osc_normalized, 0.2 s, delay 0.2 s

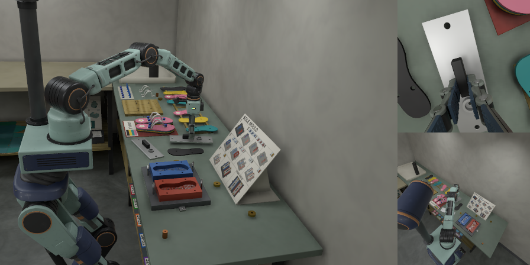R 575 389 777, 1 -1 -100, 18 98 -1, 15. Base. Camera 96 -1235 1559, 28 87 -41, 96 -27 8

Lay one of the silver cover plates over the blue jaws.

[-0.026, -0.052, 0.158, 0.001, -0.001, 0.007, 1.00, 0.000, 0.000, 0.000]
